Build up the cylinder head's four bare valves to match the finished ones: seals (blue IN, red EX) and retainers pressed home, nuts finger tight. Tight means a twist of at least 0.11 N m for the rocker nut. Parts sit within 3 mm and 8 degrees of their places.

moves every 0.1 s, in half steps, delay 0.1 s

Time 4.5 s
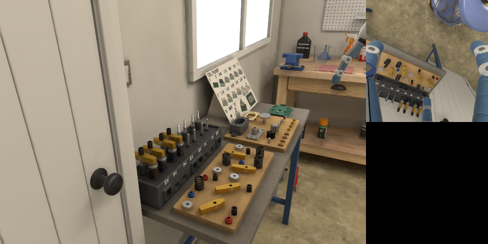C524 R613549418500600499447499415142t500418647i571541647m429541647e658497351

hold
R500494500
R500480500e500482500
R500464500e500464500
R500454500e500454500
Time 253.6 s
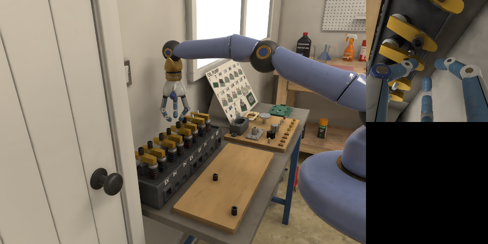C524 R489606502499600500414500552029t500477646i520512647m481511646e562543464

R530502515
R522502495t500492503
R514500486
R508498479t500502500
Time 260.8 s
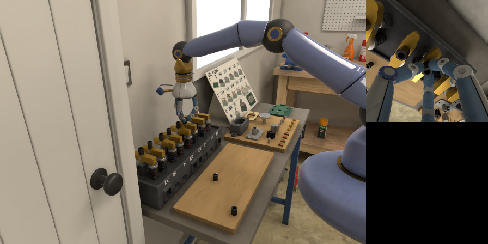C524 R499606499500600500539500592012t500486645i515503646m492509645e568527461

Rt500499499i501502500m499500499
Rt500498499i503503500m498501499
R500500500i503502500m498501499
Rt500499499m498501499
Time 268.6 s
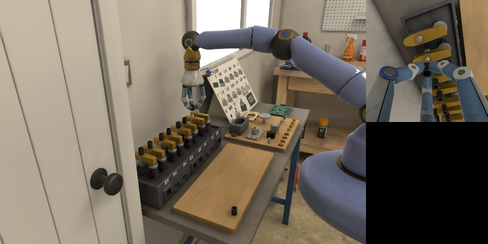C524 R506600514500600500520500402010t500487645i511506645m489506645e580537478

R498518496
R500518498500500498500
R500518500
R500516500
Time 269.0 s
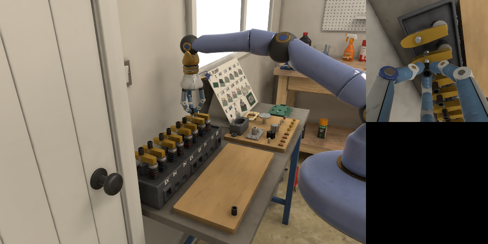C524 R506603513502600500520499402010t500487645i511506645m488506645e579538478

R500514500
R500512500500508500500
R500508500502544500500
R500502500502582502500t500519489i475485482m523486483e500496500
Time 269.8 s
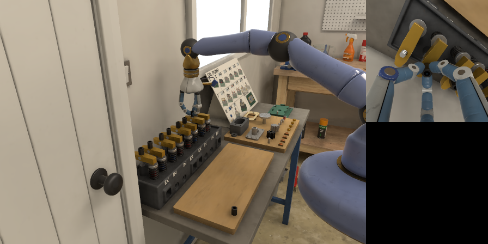C524 R506606513501600500446501416009t500487645i511506645m489507645e579538478

R500500502500606502500i471483476m528483477
R500500502500604502500e498492496
R500500502500604502500
R500498502500604502500
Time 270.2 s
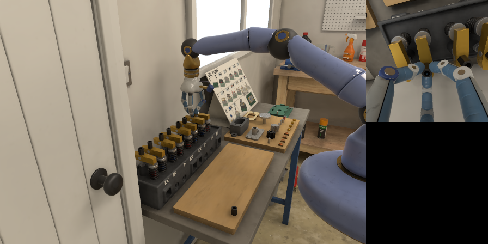C524 R506606513500600500402500478009t500487645i511506645m489507645e578536476

R500498502500604502500
R502498502500596502500
R502498502500562500500
hold
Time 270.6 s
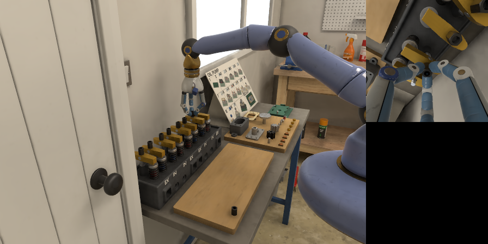C524 R506606513500600500412500547009t500487645i511506645m489507645e577533474

R500498502500504500500
Rt500523485m527482478
Rt500518490i476487484m521486485
R502498502t500506497i491495496m508495496
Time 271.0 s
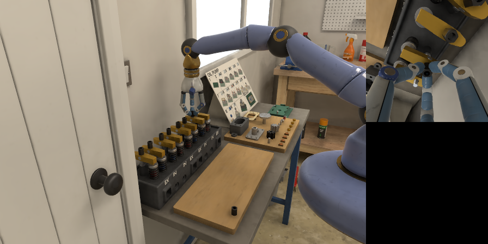C524 R506606513500600500415500552009t500487645i511505645m489507645e577533474

Rt500499500i501500500m500501500
Rt500499500i501500500m499501500
Rt500498499i501501499m499501499
Ri501501499m498501499
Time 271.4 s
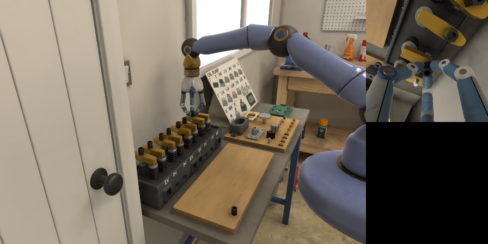C524 R507606513500600500414500552014t500485646i514507646m488508645e577533474

Rt500494500i505503499m495502500
Rt500494501i506504500m494503501
Rt500494502i505504501m494502502
Rt500497501
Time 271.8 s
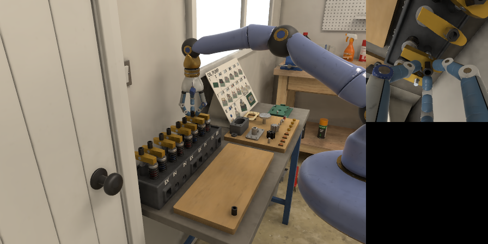C524 R507606514500600500414500552024t500480645i519510646m483510645e577533474

R496498500i501501501m498501501
R478496501
R462496499m499501500
R462498500
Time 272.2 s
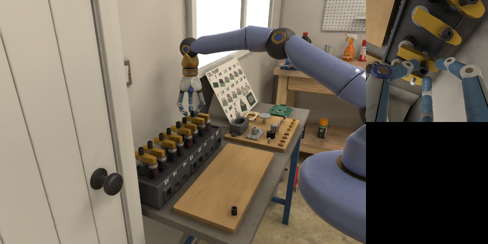C524 R504605514500600500414500551030t500476647i520511647m481511646e575535473

R470500506
R482502518
R493502525t500506498
R506502530t500506498
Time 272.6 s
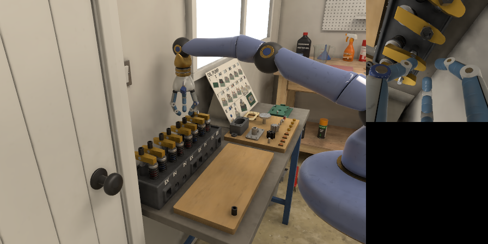C524 R498605515500600500414500551032t500475647i520511647m480512646e566545470

R518502532
R523502523t500498501
R523500511t500495502
R522500497t500494503
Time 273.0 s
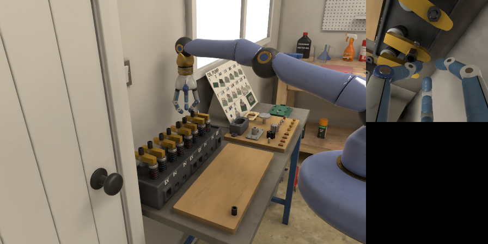C524 R501605520500600500414500552026t500483644i520511647m480512646e565549471

R516500486t500495502
R508498479t500496502
R499498474e517478504
R487498471t500496501
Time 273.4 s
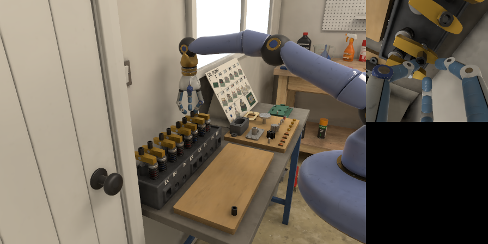C524 R504605518500600501414500551030t500478647i520511647m480512646e572540473

R477500475
R472502487t500503499
R476502503t500506498
R484500516t500507498
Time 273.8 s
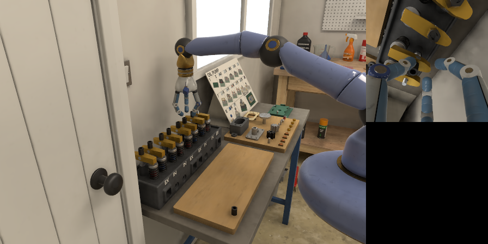C524 R500605513500600500414500551034t500471648i520511647m480512646e570540472

R493500523t500508497
R505502528t500508498
R516502532t500507498
R523500527
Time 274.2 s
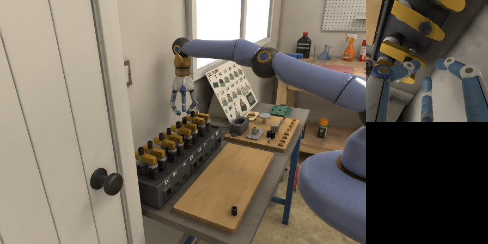C524 R498605517500600500414500552027t500482645i520511647m480512646e564548470

R526502513t500497501
R522500499t500495502
R517498488t500495502
R508498479t500495502
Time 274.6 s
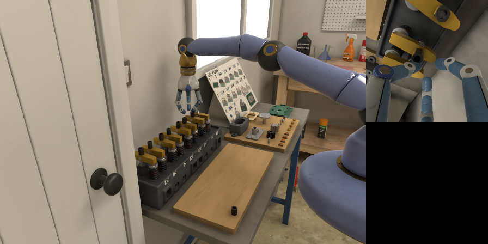C524 R503605519500600500414500551027t500481645i520511647m480512646e570544473

R499498472
R487500471t500494502
R475500473
R471500489t500502499
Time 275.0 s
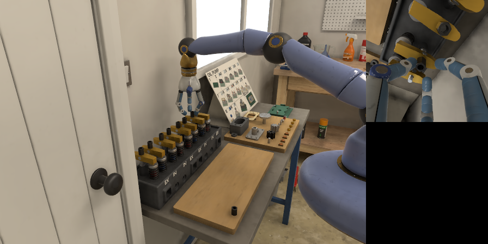C524 R503605515500600500414500551034t500472648i520511647m480512646e573538473

R476502503t500505498
R484500516t500506498
R493500523t500508498
R504502530t500508497
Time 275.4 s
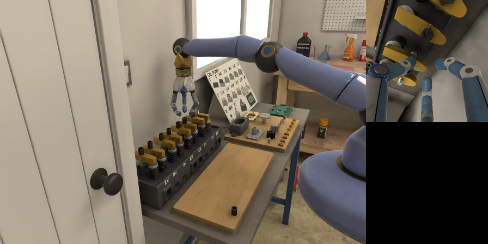C524 R498605515500600500414500551033t500473648i520511647m480512646e567544471

R516502532t500507498
R524502535t500508497
R534500534t500507498
R529500509
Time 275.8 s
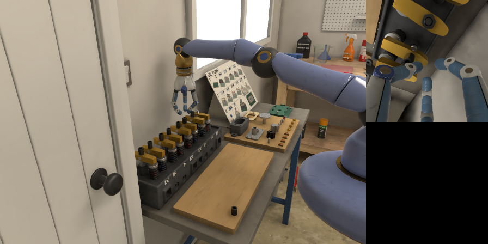C524 R502606520500600500415500552026t500483644i520511647m480512646e567547472

R516498484t500496502
R505498477t500496502
R497498474t500494502
R487498473t500495502
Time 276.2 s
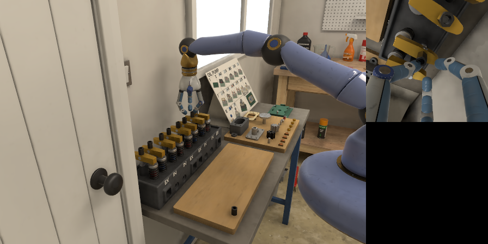C524 R505605518501600501414500552029t500479646i520511647m480512646e573539474

R475500473t500496501
R470500485
R474502501t500505498
R484502516t500506498
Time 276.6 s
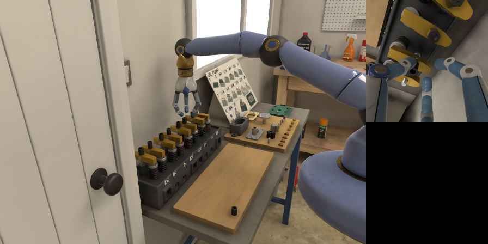C524 R500605513501600500414500551034t500471648i520511647m480512646e570540472

R493502523t500507498
R504502530t500507498
R516500534t500507498
R528500535
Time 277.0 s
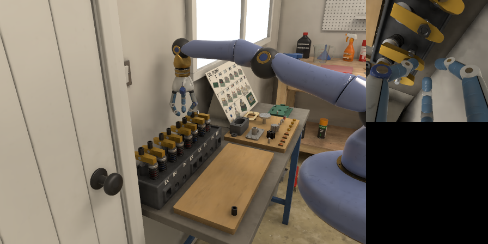C524 R498605516500600500414500552028t500480646i520511647m480512646e564549469

R531500521
R522500501t500496502
R516498486t500496501
R517500470
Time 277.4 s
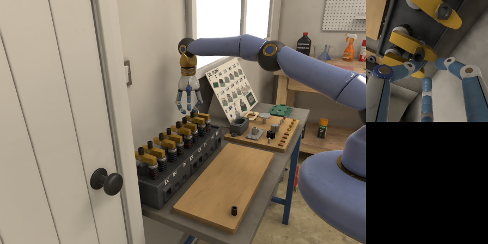C524 R504606519500600500414500552029t500479646i520511647m480512646e572541474

R517500460t500497501e543446507
R511500471
R505500489
hold
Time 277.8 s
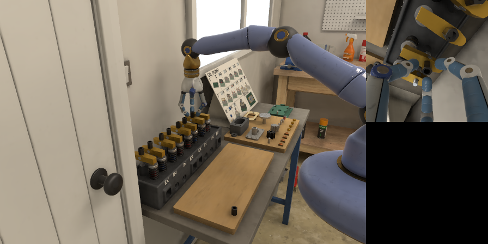C524 R506606514500600501414500551031t500476647i520511647m480512646e577534474

hold
R480498500
R462498500
R460500501
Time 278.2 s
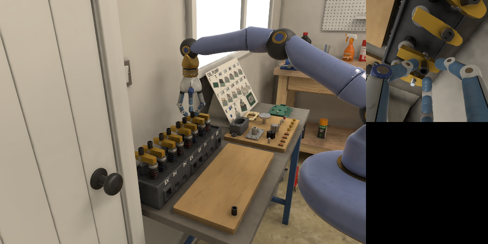C524 R504606514500600500414500551031t500476647i520511647m480512646e576535474

R470500506t500503499
R482500516t500506498
R493502525t500507498
R506502530t500507498
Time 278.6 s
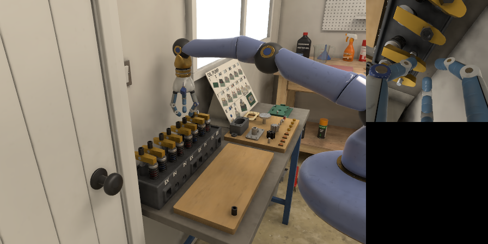C524 R498606514500600499414500551032t500474648i520511647m480512646e567545471

R518500532t500505498
R525502527t500499500
R528500517t500496502
R524500501t500494502
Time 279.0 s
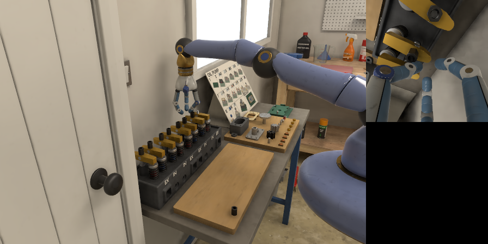C524 R501606520500600500414500552027t500482645i520511647m480512646e566549471

R519498488
R517498470t500497501
R517500460
R513500470
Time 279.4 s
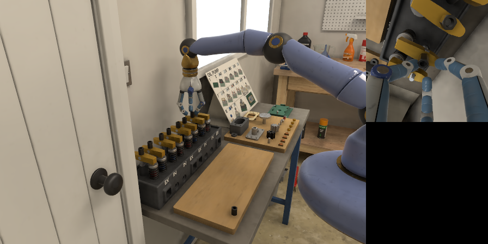C524 R505606516500600501414500551030t500477646i520511647m480512646e574538474

hold
R500500500
hold
Rt500503500i497499500m502499500
